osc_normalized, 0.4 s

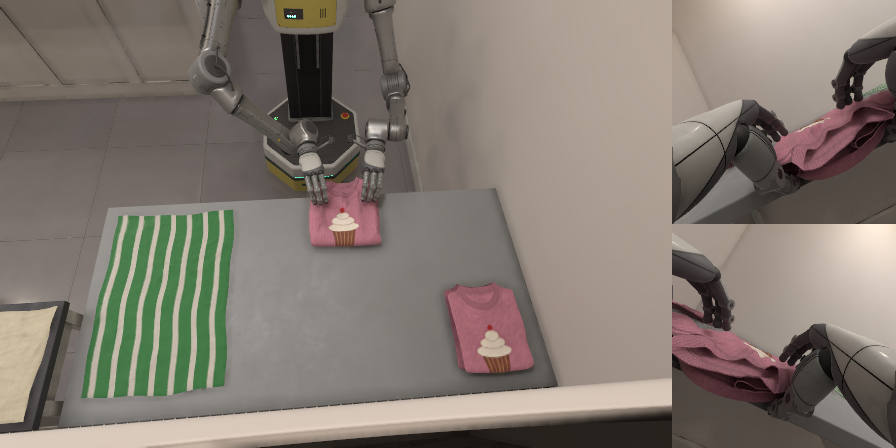R 784 22 823, 72 18 -67, 68 -2 73, 65, tips 12 9 134, 25 88 135, 6 91 135, -11 87 131. L 781 157 824, 71 -21 -67, -68 2 -73, 66, tips 12 -10 134, 25 -93 136, 6 -92 135, -11 -92 132. Base. Camera 1388 -8 1844, -44 6 -89, 7 100 3

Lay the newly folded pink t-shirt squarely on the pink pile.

[-0.001, 0.001, 0.005, -0.002, 0.005, 0.001, -0.25, 0.002, -0.021, 0.000, 0.000, 0.035, 0.000, 0.000, 0.010, 0.000, 0.000, 0.034, 0.000, 0.001, 0.012, 0.003, 0.000, 0.000, 0.000, -0.26, 0.002, 0.033, 0.001, 0.000, 0.004, 0.000, 0.000, -0.013, 0.000, 0.000, -0.023, 0.000, 0.000, 0.000, 0.000]
